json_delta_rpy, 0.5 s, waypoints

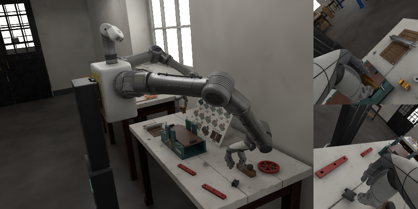R 480 -440 103, 0 0 -100, -46 89 0, 27, tips 15 29 134, 25 72 135, 6 72 135, -11 72 131. L 539 190 217, 10 -1 -99, 97 -22 10, 16, tips 16 -33 134, 25 -66 135, 6 -66 135, -12 -66 131. Base. Camera -210 -1280 794, 34 89 -31, 92 -39 -11

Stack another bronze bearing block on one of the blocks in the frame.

{"right": {"position": {"x": -0.1, "y": 0.0, "z": 0.1}, "rotation": {"roll": 0.3, "pitch": 0.3, "yaw": 0.0}, "grip": 0.27, "thumb": {"thumb_x": 0.1, "thumb_y": -0.1, "thumb_z": 0.1}, "index": {"index_x": 0.1, "index_y": 0.8, "index_z": 0.2}, "middle": {"middle_x": -0.6, "middle_y": 0.2, "middle_z": -0.8}}, "left": {"position": {"x": -14.9, "y": -107.5, "z": 7.7}, "rotation": {"roll": -1.1, "pitch": -2.0, "yaw": 12.4}, "grip": 0.02, "thumb": {"thumb_x": 2.0, "thumb_y": -27.9, "thumb_z": -11.0}, "index": {"index_x": -2.3, "index_y": 15.3, "index_z": -5.7}, "middle": {"middle_x": 0.2, "middle_y": 8.0, "middle_z": -4.1}, "ring": {"ring_x": 0.2, "ring_y": 3.7, "ring_z": -0.8}}, "base": {"forward": 0.1, "left": -0.4, "turn_left": 0.0}}
